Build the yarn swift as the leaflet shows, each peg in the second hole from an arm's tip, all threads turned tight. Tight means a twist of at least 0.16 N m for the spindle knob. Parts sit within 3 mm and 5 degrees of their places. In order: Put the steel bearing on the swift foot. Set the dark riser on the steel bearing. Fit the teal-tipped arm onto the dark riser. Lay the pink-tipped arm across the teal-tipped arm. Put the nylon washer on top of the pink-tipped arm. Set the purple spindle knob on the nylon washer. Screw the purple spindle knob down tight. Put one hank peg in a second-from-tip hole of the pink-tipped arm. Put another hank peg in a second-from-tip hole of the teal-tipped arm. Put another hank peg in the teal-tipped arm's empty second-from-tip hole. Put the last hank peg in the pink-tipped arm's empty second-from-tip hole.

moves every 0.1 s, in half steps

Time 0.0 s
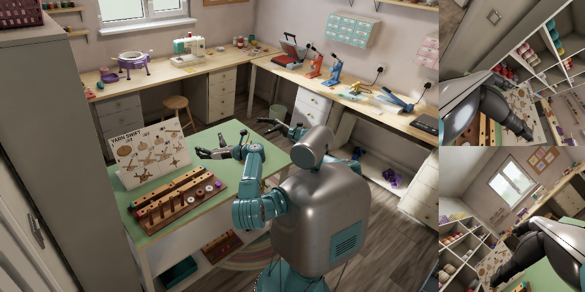C537 R561690547402500480480497598096t515488623i521606624m504606625e645751559 L494672485449507586580466550096t515512623i521394624m504394625e528668388

hold
Rm500498500
Ri498500500m500481499
Ri496500500m500456485
Ri495500500m501445462
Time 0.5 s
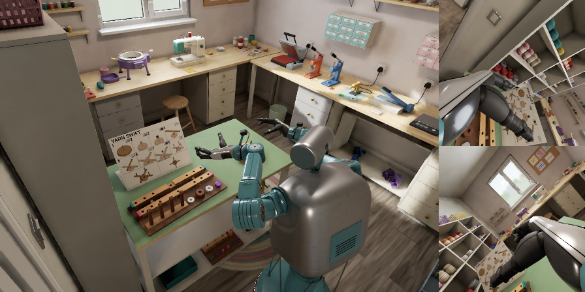C537 R561690547402500480480497598086t515488623i518605624m504572617e645751559 L494672485449507586580466550096t515512623i521394624m504394625e528668388

Rm502459456
Ri498500500m502483469
hold
Rm500499494
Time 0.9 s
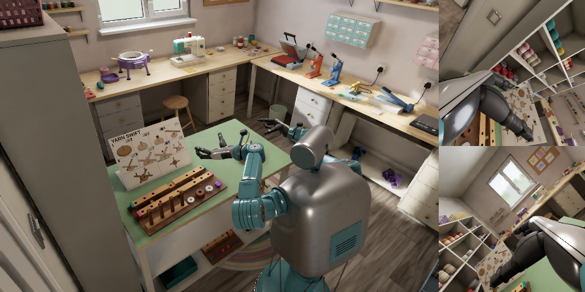C537 R561690547402500480480497598072t515488623i516605624m506544579e645751559 L494672485449507586580466550096t515512623i521394624m504394625e528668388

Rm500500496
Rm500500497 L498494502
L496486504e488500505
L491468507e473502514
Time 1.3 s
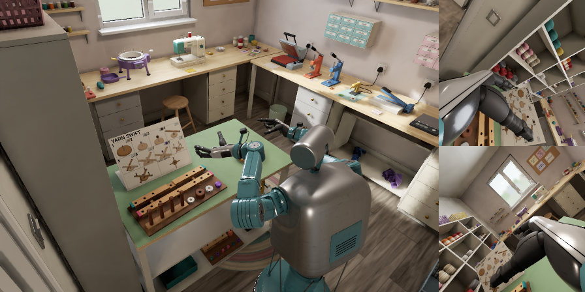C537 R561690547402500480480497598072t515488623i516605624m506544575e645751559 L493670485449507586580466550096t515512623i521394624m504394625e527668388

L483450513e462502523
L476432518e471492530
L472416520e479484534
L470406522e487478539
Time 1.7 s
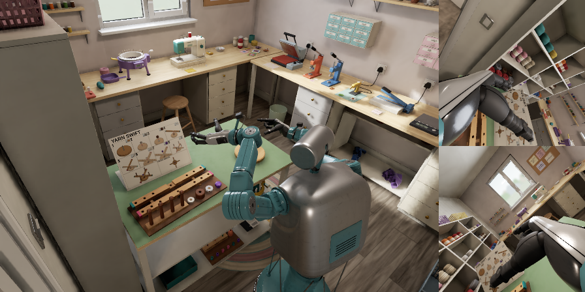C537 R561690547402500480480497598072t515488623i516605624m506544575e645751559 L488654489449508586580466550096t515512623i521394624m504394625e521666395

L470404524e486476545
L468404523e490472547
L470402522e492472549
L474412520e494474550
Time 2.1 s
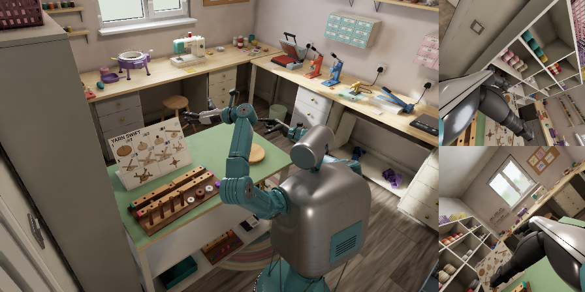C537 R561690547402500480480497598072t515488623i516605624m506544575e645751559 L481633494449508586580466550096t515512623i521394624m504394625e519660405

L476426518e492482547
L481446512e493488538
L487464507e498490524
L496480504
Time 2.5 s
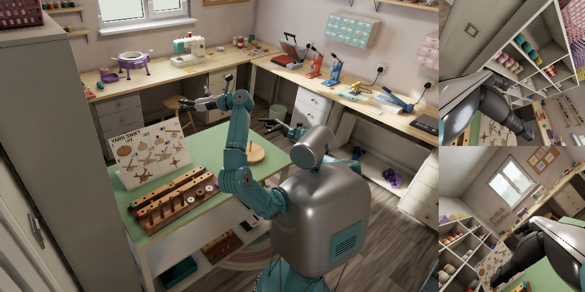C537 R561690547402500480480497598072t515488623i516605624m506544575e645751559 L478623497449508586580466550096t515512623i521394624m504394625e518657413

L500492502
hold
hold
hold
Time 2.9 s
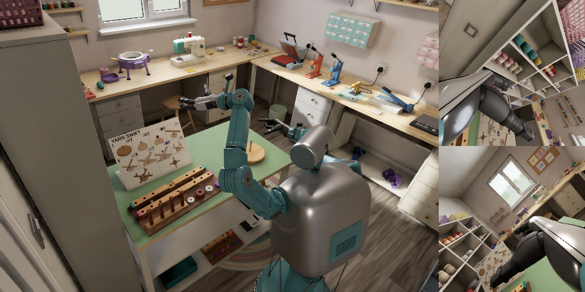C537 R561690547402500480480497598072t515488623i516605624m506544575e645751559 L478622497449507586580466550096t515512623i521394624m504394625e519657414

B500504501
B500515504
B501529509
B501542513
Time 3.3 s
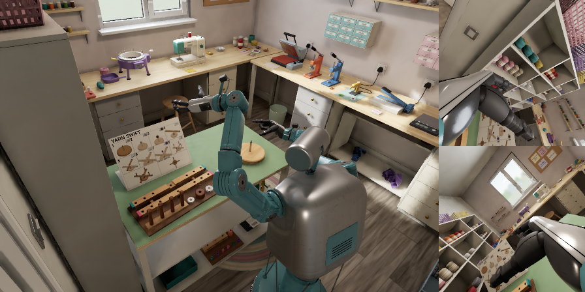C537 R552690542402500478478497598072t515488623i516605624m506544575e638751557 L469622490447507585579467552096t515512623i521394624m504394625e513657409

B501551515
B501557516
B501559517
B500557517
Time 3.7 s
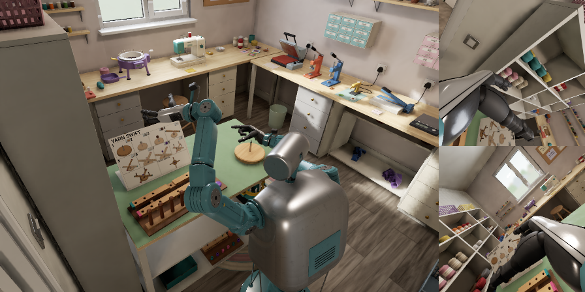C537 R527690529403500474474497597072t515488623i516605624m506544575e610751546 L447622473444507582577466555096t515512623i521394624m504394625e493657392

B500551515
B501542512
B501530509
B500516505
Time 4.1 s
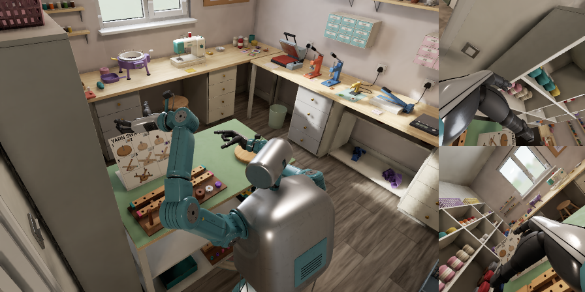C537 R505690515405500470470497595072t515488623i516605624m506544575e588751536 L427623456441507580574466558096t515512623i521394624m504394625e478657378

hold
hold
hold
hold
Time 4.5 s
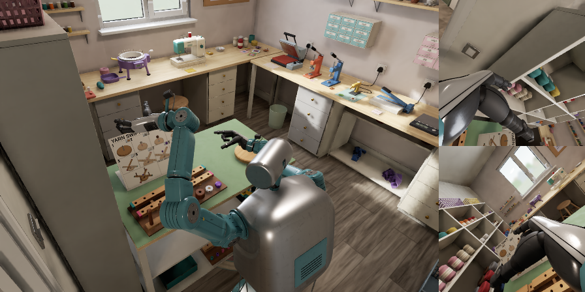C537 R506690515405500470470497595072t515488623i516605624m506544575e587751535 L428622456441507580574466558096t515512623i521394624m504394625e477657378

hold
hold
hold
hold
R498500498
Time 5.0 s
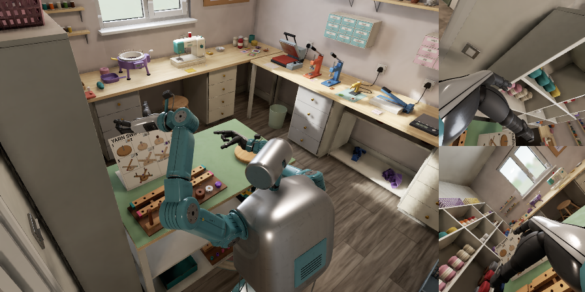C537 R505690515405500470470497595072t515488623i516605624m506544575e587751535 L428622456441507580574466558096t515512623i521394624m504394625e477657377

R493506491504498496500
R482514478509492491500e501486508
R469526461515486483500e503474514
R460542450522482478500e500464518
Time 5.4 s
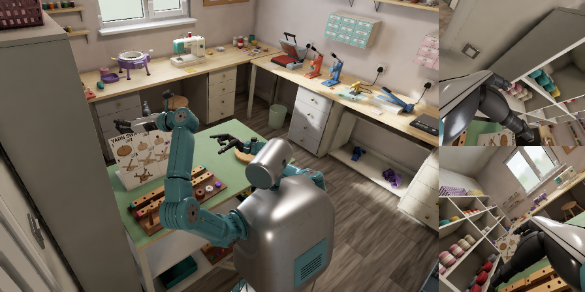C537 R500694508407511464463492592072t515488623i516606624m506544575e587748537 L428622456440507580574466558096t515512623i521394624m504394625e477657377

R454562446526478472500e502456520
R454580446529476464500e504448522
R460596454530478458500e506440523
R467612467530480456500e508434521
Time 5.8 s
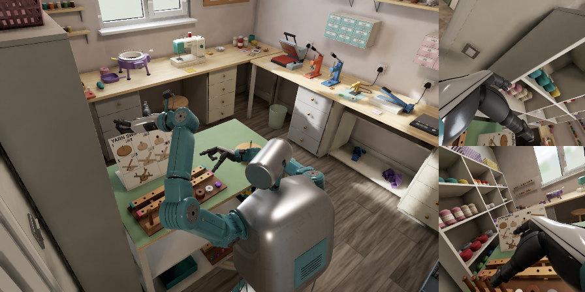C537 R491714497422543456445485582072t515488623i516606624m506544575e587737541 L428622456440507580574466558096t515512623i521394624m504394625e477657377

R477622490530482454500e514432521
R491624513528486452500e516432519
R503620532524492454500e519432516
R514610549520496457500e521436512
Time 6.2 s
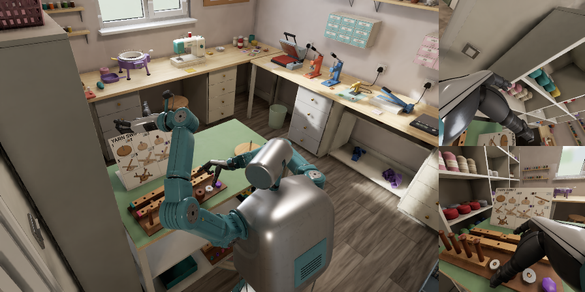C537 R491742501445574461434491575072t515488623i516606624m506544575e591723545 L428622456440507580574466558096t515512623i521394624m504394625e477657377

R521594560517500463500e521442508
R527578562513504467500e518450505
R525560556510504473500e516458503
R522542548508504481500e512468501
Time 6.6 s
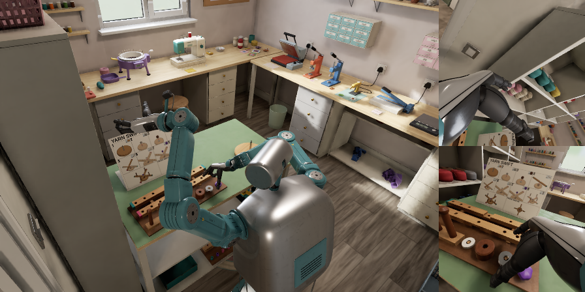C537 R497758514463588469435499576072t515488623i516606624m506544575e595713546 L427622456441507580574466558096t515512623i521394624m504394625e477657377

R515524533505504488500e508478501
R509512517502502494500e504490500
R503504506
hold
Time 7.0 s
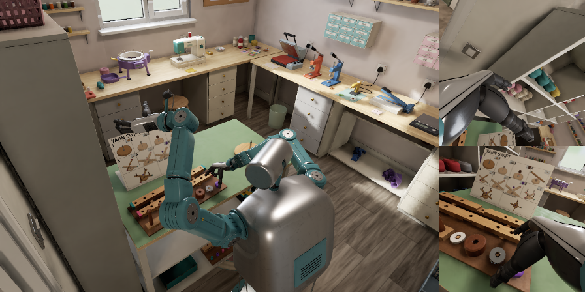C537 R499761518466589471435500576072t515488623i516606624m506544575e596710546 L428622456441507580574466558096t515512623i521394624m504394625e477657377

hold
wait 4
R498506500t500505501i500495501
R496510500t500511501i500489501
R496514500t500511501i500488501
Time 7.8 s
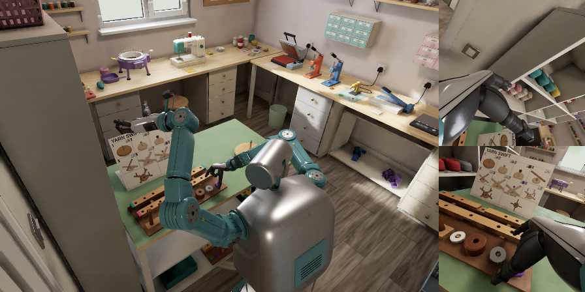C537 R498762518466589471435500576063t515493624i516599625m506544575e596711546 L428622456441507580574466558096t515512623i521394624m504394625e477657377

R498514498t500513500i500487500
R498514498t500512500i500488500
R496514498t500511500i500494500
R494514498t500506500i500495500
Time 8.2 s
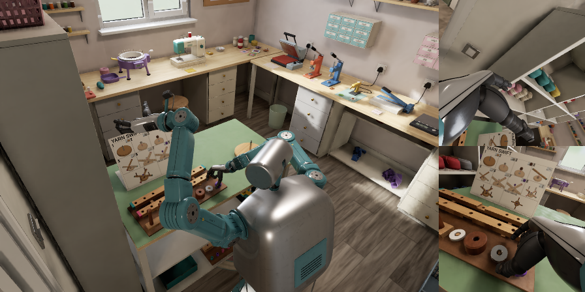C537 R498765517466589471436500576041t515508624i516585625m506544575e595713546 L428622456441507580574466558096t515512623i521394624m504394625e477657377

R496514496i500496500
R496514496t500508500i500490500m500500497
R496512498t500502500i500497500m500500499
R494512498t500499500i500502500
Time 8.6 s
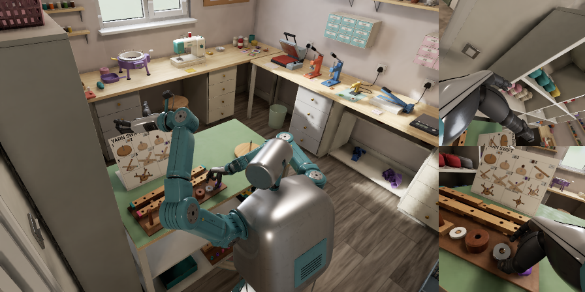C537 R497768517466589471435500576031t515515624i516577625m506544573e593715546 L428622456441507580574466558096t515512623i521394624m504394625e477657377

R494514496m500500501
R496514496m500500501
R496512496t500503500i500497500
R494512496t500506500i500495500
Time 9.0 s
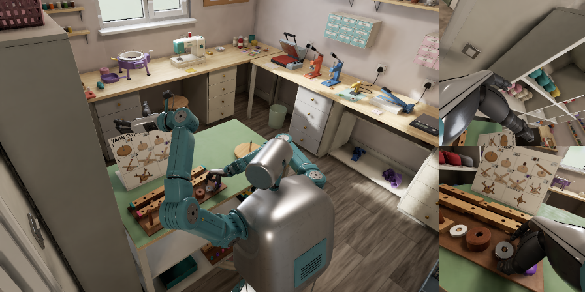C537 R496770516466589471435500576036t515512624i516581625m506544574e592717546 L428622456441507580574466558096t515512623i521394624m504394625e477657377

R494510496e492500497
R498506498t500505500i500495500
Rt500504500i500496500
Rt500504500i500496500
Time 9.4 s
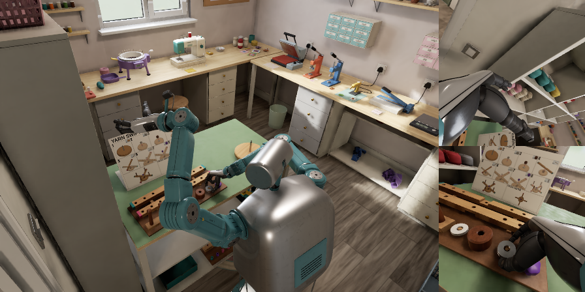C537 R495772515466589471436500576026t516518624i516574625m506544574e591717545 L428622456440507580574466558096t515512623i521394624m504394625e477656377

Rt499504500i499496500
Rt499499500i499496500
Rt500503499i500497499
Rt501510498i501491498m500500498
Rt502517497i502486497m500500497
R500498500t501518496i502484496m500500497
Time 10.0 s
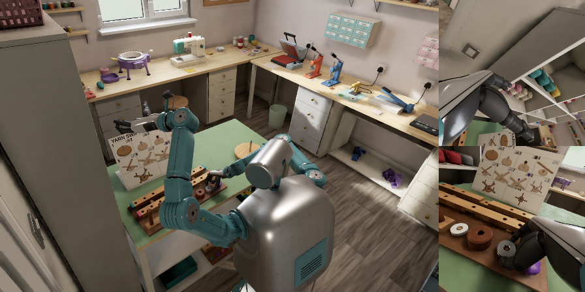C537 R495772515466589471436500576022t515521624i515571625m506544572e591717545 L428622456441507580574466558096t515512623i521394624m504394625e477656377

R500490500t501519496i502483496m500500497
R500478502i502482496m500500497
R503458506500502500500m500500497
R511440513500506500500t502519495i503481495m500500497
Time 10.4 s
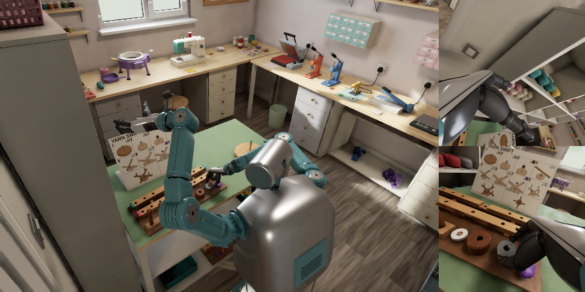C537 R496765516465589472436500577021t515522624i515571625m506544568e592715545 L427622456441507580574466558096t515512623i521394624m504394625e477657377

R528432530500512500500m500500497e534456507
R542432548500518500500m500500497e549452508
R553438561500524500500i502481495m500500497e560460507
R559448567500528498500e564470505
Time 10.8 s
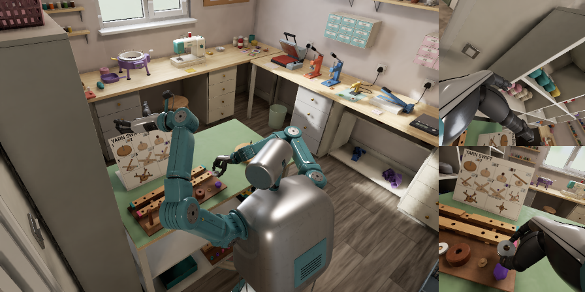C537 R505752527461589477449500586021t515522624i516571625m506544564e602706547 L428622456441507580574466558096t515512623i521394624m504394625e477657378

R562456569500530498500m500501498e562474501
R564462572500530500500
R564468574500532500500
R564472576500534498500
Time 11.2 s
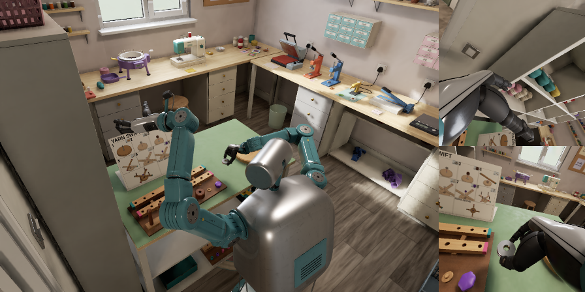C537 R519744543457589487470500596021t515522624i516571625m506545563e616702547 L428622456441507580574466558096t515512623i521394624m504394625e477657377

R566474576500534498500e553488492
R566478576500534500500e553488490
R568482574500534500500
R568486576500534498500
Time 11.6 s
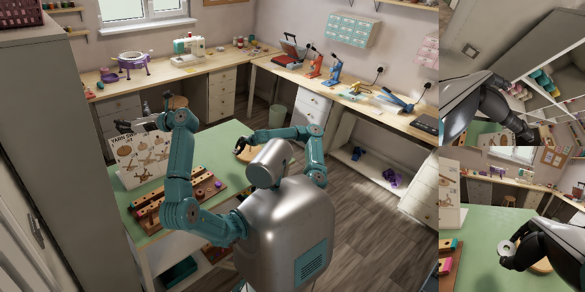C537 R534739560455589498496500600021t515522624i516571625m506545563e628700545 L428622456441507580574466558096t515512623i521394624m504394625e477656377

R568488578500534500500
R568492576502532500500
R568496576502528498500
R568500576500526498500e537504489
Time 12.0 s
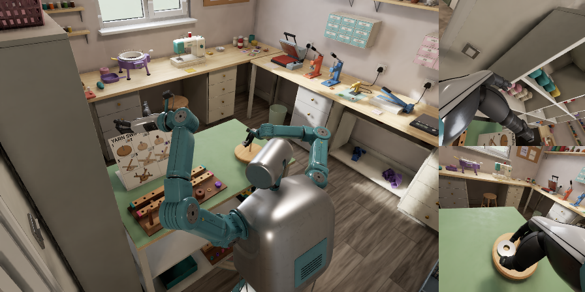C537 R549738577456590508518500598021t515522624i516571625m506545563e637703543 L428622456441507580574466558096t515512623i521394624m504394625e477656377

R566504576500522500500e535508489
R564508574502518500500e533510489
R557514563502512500500
R546516550
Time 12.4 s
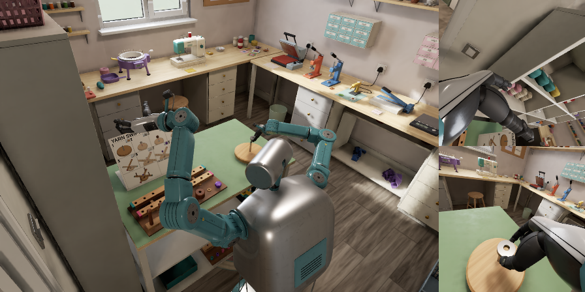C537 R562740592457589513529500596021t515522624i516571625m506545563e644705541 L428622456441507580574466558096t515512623i521394624m504394625e477657377

R531516535
R518510524
R509504511
hold
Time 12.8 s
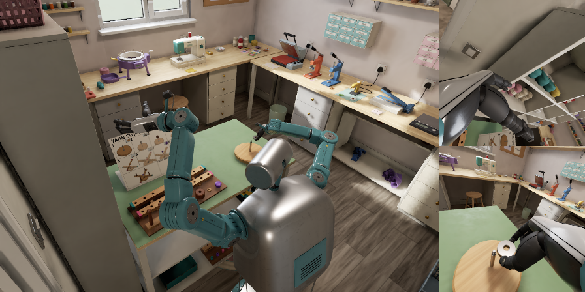C537 R566742597457589514529500596021t515522624i516571625m506545563e647707540 L428622456441507580574466558096t515512623i521394624m504394625e477657377

hold
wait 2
R490502501
R482506502
R472512504
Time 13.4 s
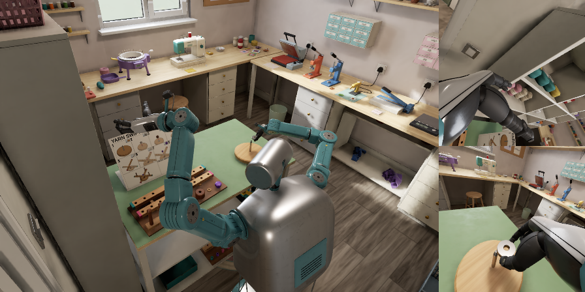C537 R564743597457589514529499596021t515522624i516571625m506545563e645707541 L428622456440507580574466558096t515512623i521394624m504394625e477657377

R467516505
R476522504
R490526501
R498526500
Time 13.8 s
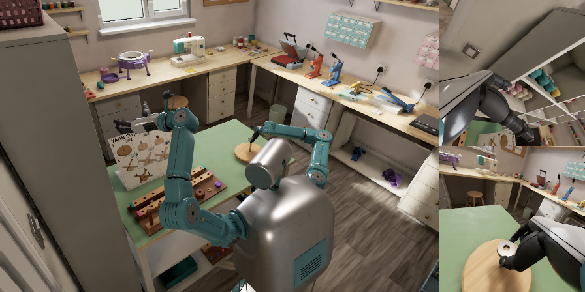C537 R559747598457589514529499596021t515522624i516571625m506545563e641708543 L427622456440507580574466558096t515512623i521394624m504394625e477657377

R500528500
R502534500
R502542500
R500550500e498510502
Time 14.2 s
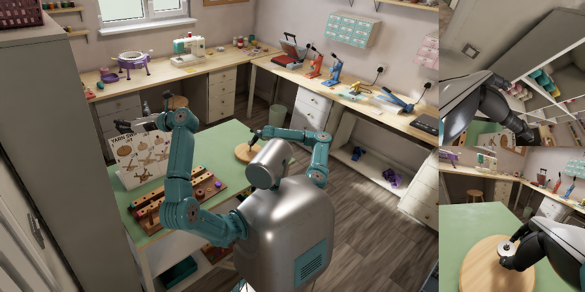C537 R559755598457589514530499596021t515522624i516571625m506545563e641711543 L428622456441507580574466558096t515512623i521394624m504394625e477657377

R500554500
R500550500
R500544500
R500532498
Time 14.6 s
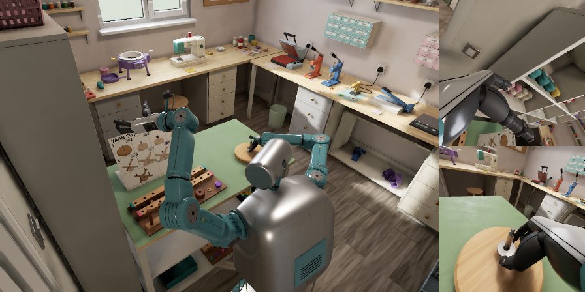C537 R559766598457589514529500596021t515522624i516571625m506545563e641714543 L428622456441507580574466558096t515512623i521394624m504394625e477657377

R500520498t503519496
R500510500
hold
hold
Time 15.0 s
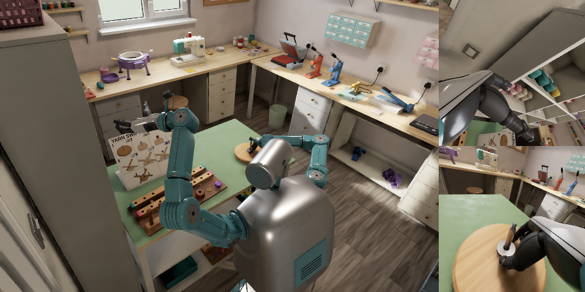C537 R559768598457589514529500596021t516522624i516571625m506545563e641715543 L428622456441507580574466558096t515512623i521394624m504394625e477657377

R500500500
hold
hold
hold
Rt501516497i502484496
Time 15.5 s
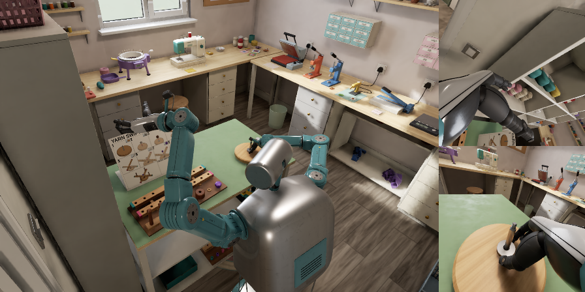C537 R559768598457589514529500596021t516522624i516571625m506545563e641715543 L428622456441507580574466558096t515512623i521394624m504394625e477657377

Rt500507499i500493499
Rt500499500i500501500
Rt500499500i500501500
Rt500498500i500501500
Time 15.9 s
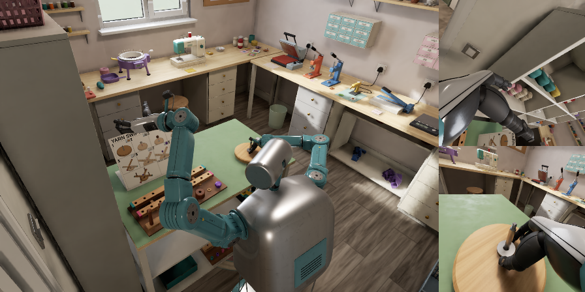C537 R559768598457589514529500596024t516520624i515573625m506545563e641715543 L428622456441507580574466558096t515512623i521394624m504394625e477657377

Rt500498500i500501500
Rt500496500i500503500
Rt500496500i501504500
Rt500496500i501503500
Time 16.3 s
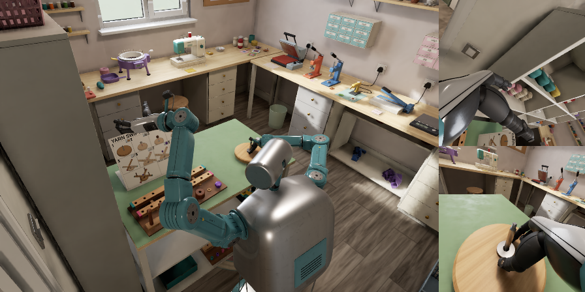C537 R559768598457589514529499596029t516517624i516577626m506545563e641715543 L428622456441507580574466558096t515512623i521394624m504394625e477657377

Rt500497500i500501500
Rt500496500m500500501
R504496500t499492500i499504500m500499505
R510488499i500505500m500498507
R519472494t499497500i500504500m500499507
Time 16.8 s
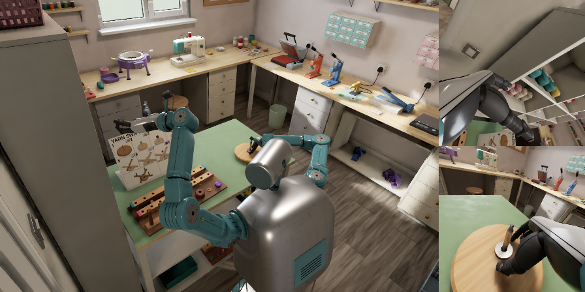C537 R560766597457589514529499596038t516509624i515581626m506543569e642715543 L428622456441507580574466558096t515512623i521394624m504394625e477657377

R527456488t499501500m500500506
R530442476498498500500
R523432464498494500500t499500500i500502500m500500503
R504434448500488498500t500496500i500505500
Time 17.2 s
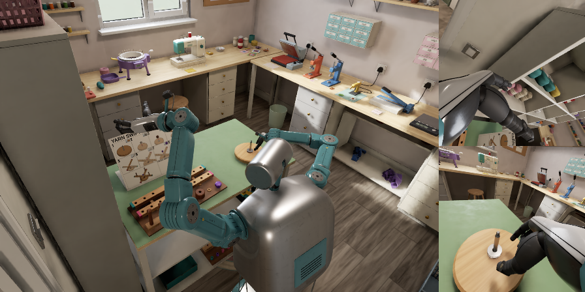C537 R566753591457589512527500596038t515510624i515583626m506543574e649712539 L428622456441507580574466558096t515512623i521394624m504394625e477657377

R485442435500480498500i500505500
R466454425500476500500e502478496
R451464420500472500500
R440474421498468498500
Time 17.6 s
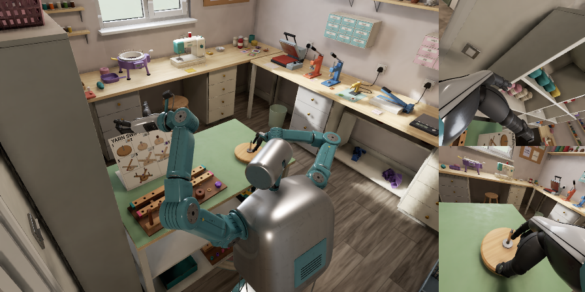C537 R557744574456590504508499600044t515507624i515587626m506543574e650708538 L428622456440507580574466558096t515512623i521394624m504394625e477657378

R434484422498466498500
R432490424498466500500
R430494426500464500500e456486516
R428498430500464500500e450482516
